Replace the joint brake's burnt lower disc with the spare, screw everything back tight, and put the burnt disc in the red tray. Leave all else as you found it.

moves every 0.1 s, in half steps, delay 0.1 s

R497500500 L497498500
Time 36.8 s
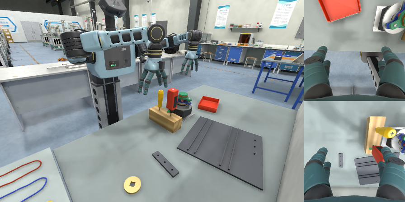C527 R503557398500600500571500570112t519434631i519566631m481566631r481434631e427514393 L566560489500600500429500430112t519566631i519434631m481434631r481566631e540517560

L497498498498500499500
L497494490494500498500
L499488477486500495500
L499480460476500493500
L500468438463500491500
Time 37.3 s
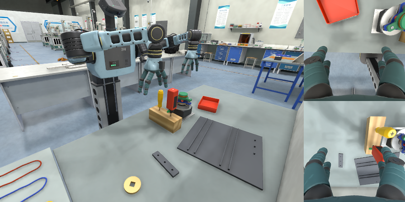C527 R503558398500600500571500570112t519434631i519566631m481566631r481434631e427514393 L566558486502600494429497430112t519566631i519434631m481434631r481566631e540517561

L498454420450500487500
L498434403437500485500e494492508
L494410391426500484500
L487378383414502483500
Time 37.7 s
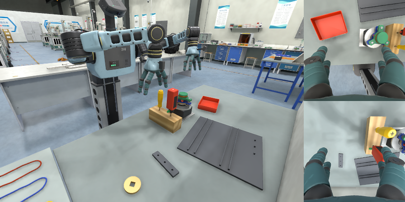C527 R503558398500600500571500570112t519434631i519566631m481566631r481434631e427514393 L567549470509593464428481433112t519566631i519434631m481434631r481566631e540516562

L477348381404502483500
L474322388396506477500e492502519
L494328405401508456500e491500520
L521360429417510426500e491502520
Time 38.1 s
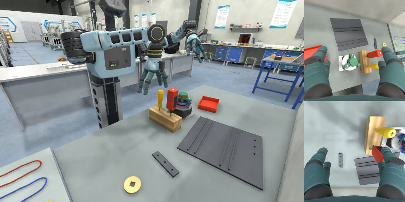C527 R503558398500600500571500570112t519434631i519566631m481566631r481434631e427514393 L565523451518559421422459452112t519566631i519434631m481434631r481566631e538516564

L533400447436512400500e494508515
L520420455451518379500e496506509
R497498500 L488420452462530360500e500498500
L449420447473542341500e502482487
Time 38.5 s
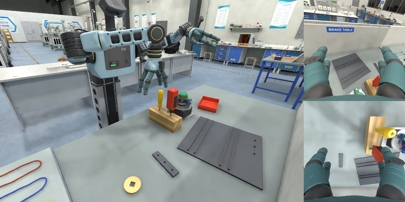C527 R503558398500600500571500570112t519434631i519566631m481566631r481434631e427515393 L570506442533514407406502467112t519566631i519434631m481434631r481566631e538516566

L407436444482554328500
L370474444494566319500
L347524453504578311500e506462460
L344582470517588311500e505456452
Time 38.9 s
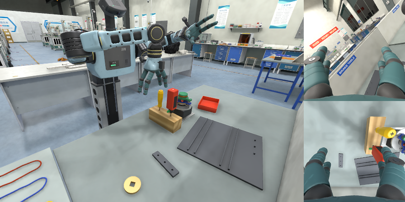C527 R503557398500600500571500570112t519434631i519566631m481566631r481434631e427514393 L552498432499490400444583493112t519566631i519434631m481434631r481566631e538511562

L361642495530596313500
L397692527543602322500
L450716563556604331500
L506706585561610335500e496450433
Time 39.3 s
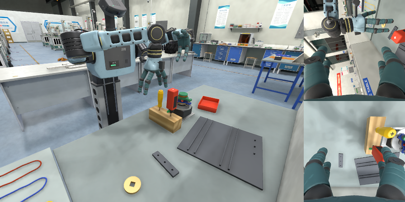C527 R503557398500600500571500570112t519434631i519566631m481566631r481434631e427514393 L532526434457536417546588514112t519566631i519434631m481434631r481566631e538504554

L553654577551614342500
L573592552536620359500
L574542523526622384500
L566514508523616406500e496480402
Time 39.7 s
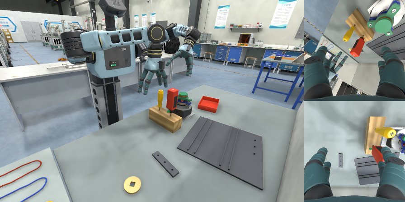C527 R503557398500600500571500570112t519434631i519566631m481566631r481434631e427514393 L541547445468585458594524477112t519566631i519434631m481434631r481566631e538497542

L556500501525608424500e494490408
L549494500524596439500e495496418
L540492502525584451500e492496425
L532490500524572463500e492500435
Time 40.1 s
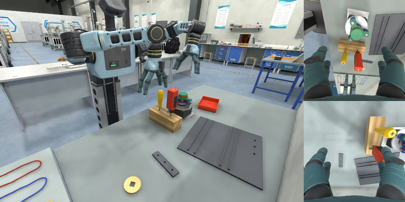C527 R503557398500600500571500570112t519434631i519566631m481566631r481434631e427514393 L551547446487598484571498429112t519566631i519434631m481434631r481566631e537496528

L524490500523560472500e493504444
L518490498518546478500e494504454
L513492499513534485500e494504467
L507494500510520490500e496502478
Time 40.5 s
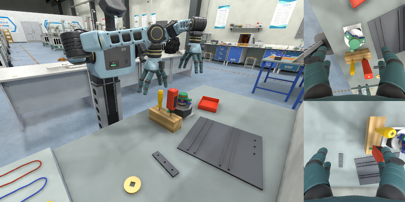C527 R502557398500600500571500570112t519434631i519566631m481566631r481434631e427514393 L555546446498600498546499411112t519566631i519434631m481434631r481566631e536496521

hold
hold
hold
hold
hold
